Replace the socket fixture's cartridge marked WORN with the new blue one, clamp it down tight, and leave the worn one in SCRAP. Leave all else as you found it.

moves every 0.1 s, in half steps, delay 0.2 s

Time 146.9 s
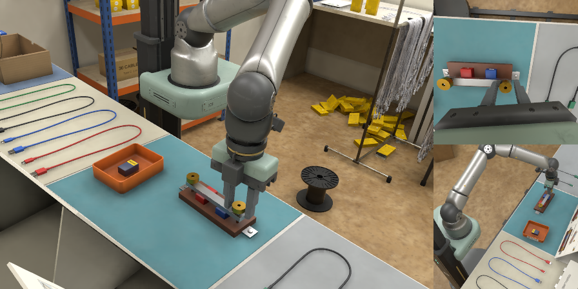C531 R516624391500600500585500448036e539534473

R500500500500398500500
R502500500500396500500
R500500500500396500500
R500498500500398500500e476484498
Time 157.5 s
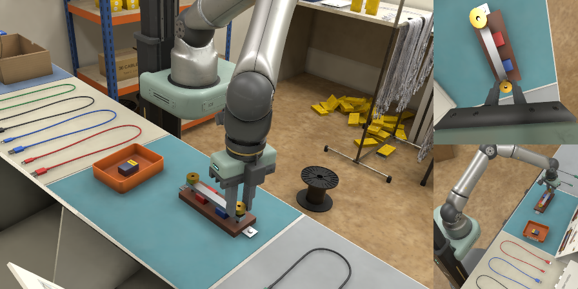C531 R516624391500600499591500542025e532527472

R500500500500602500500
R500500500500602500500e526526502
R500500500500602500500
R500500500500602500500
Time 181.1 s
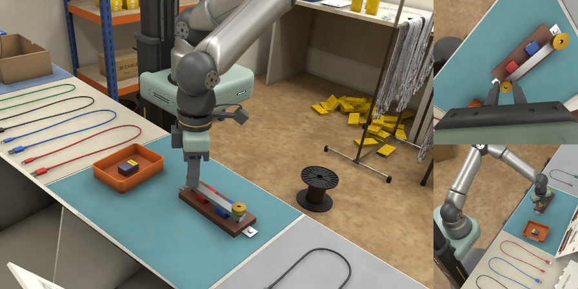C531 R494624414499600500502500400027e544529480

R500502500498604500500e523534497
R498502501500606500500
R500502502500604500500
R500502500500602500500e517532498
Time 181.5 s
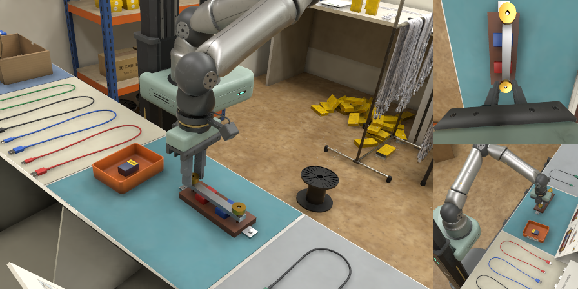C531 R493624414500600500430500429026e549536479

R500502500500586500500
R500502500500566500500
R500502500500540500500
hold
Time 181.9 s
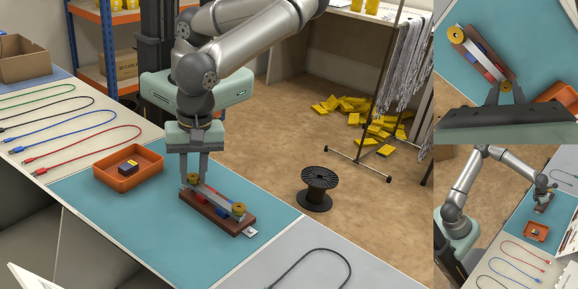C531 R493624414500600500401500489026e552542479

hold
R500500500500502500518
hold
hold
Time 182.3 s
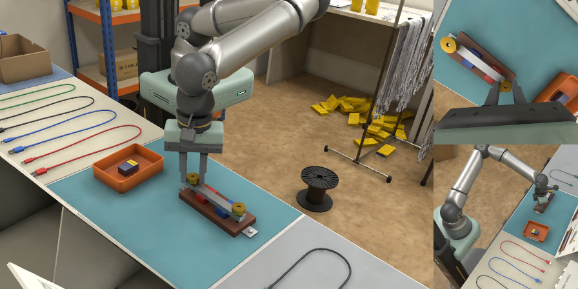C531 R493624414500600500400500500027e552543478

hold
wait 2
R500482500e503498505
R502464500500496500536
R505452495500474500500
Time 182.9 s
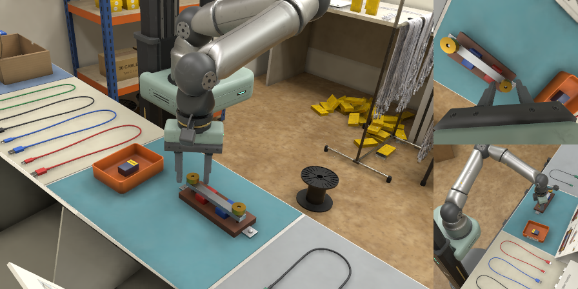C531 R493624414500600500400500501044e552543478

R511446488500450500500
R516446485500430500500e487462511
R519448482500414500500e485462511
R519452480500410500500e479458511
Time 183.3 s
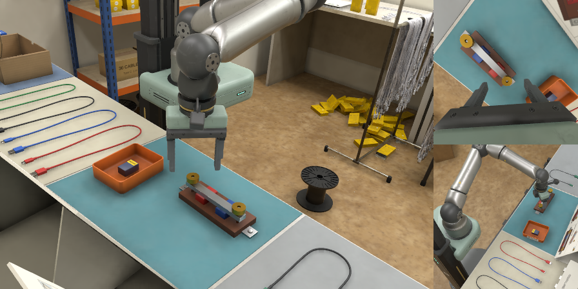C531 R495614412500600500402500481080e551538481

R519454482500414500500e477460511
R515462487500432500500
R511474490500454500500
R505488495500476500500
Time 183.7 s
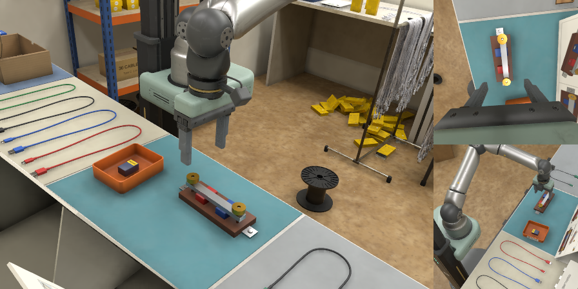C531 R499603408500600500435500424080e547529483

R500496498500490500500
hold
hold
R500500500
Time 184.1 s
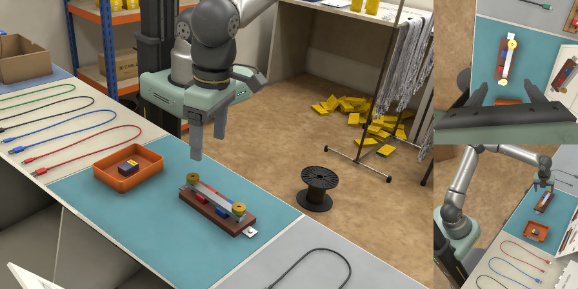C531 R500600407499600500454500411080e545525484

hold
hold
hold
hold
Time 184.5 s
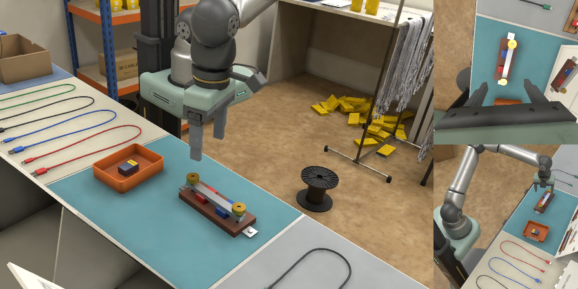C531 R500600407500600500454500411080e545525484

hold
hold
hold
hold
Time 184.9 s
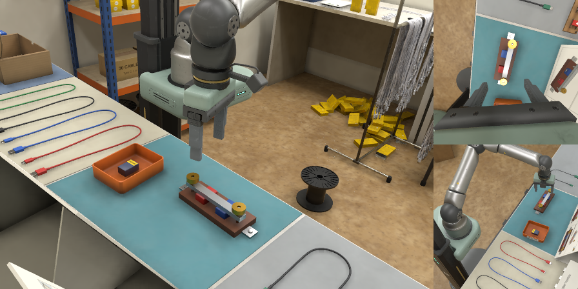C531 R500600407500600500454500411080e545525484

done
